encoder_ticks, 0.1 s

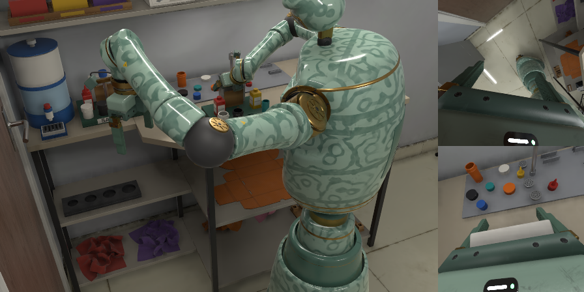R joints 93 54 -109 124 74 -123 -17, 490 -341 92, 54 -55 -64, -70 -71 2, 102. L joints 144 70 -112 101 162 -139 84, 413 410 324, 0 0 -100, 0 -100 0, 110. Torso joints 325. Base. Camera -135 1150 889, 34 -76 -56, -92 -39 -3
3104,2668,807,3463,2886,647,1853,102,3685,2843,771,3195,3897,467,3006,110,325,0,0,2048

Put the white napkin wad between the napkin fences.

3094,2664,804,3455,2873,656,1852,110,3685,2843,771,3194,3897,467,3006,110,325,0,0,2048
